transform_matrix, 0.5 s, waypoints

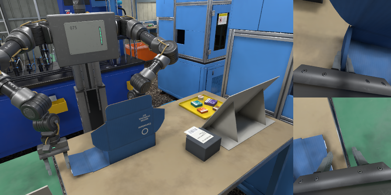R 565 -286 26, 23 -1 -97, 6 -100 3, 60. L 545 146 28, 49 3 -87, 7 -100 0, 9. Base. Camera 1286 -212 633, -81 39 -43, 45 89 -4
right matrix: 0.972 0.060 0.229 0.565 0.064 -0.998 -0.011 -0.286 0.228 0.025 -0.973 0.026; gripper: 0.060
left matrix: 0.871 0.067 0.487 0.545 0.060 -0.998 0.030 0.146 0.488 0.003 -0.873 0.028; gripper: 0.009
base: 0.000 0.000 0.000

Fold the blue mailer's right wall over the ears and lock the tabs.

right matrix: 0.967 0.064 0.248 0.565 0.061 -0.998 0.020 -0.272 0.248 -0.004 -0.969 0.022
left matrix: 0.848 0.063 0.526 0.547 0.054 -0.998 0.032 0.148 0.527 0.001 -0.850 0.017; gripper: 0.000
base: 0.000 0.000 -0.001
